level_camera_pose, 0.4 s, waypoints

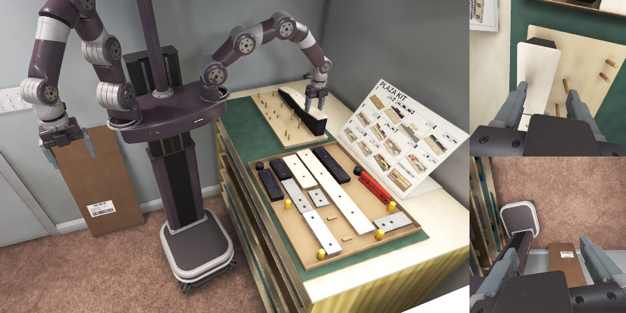R -499 568 646, 0 100 0, -88 0 -48, 94. L 370 759 1202, 0 100 1, -96 0 -30, 61. Base. Camera 919, -1 66 75, 100 2 0
R375642411500600500412500452094 L593690551500600501404500470061 B500500500

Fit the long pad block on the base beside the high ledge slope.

L597692523500600500405500470061
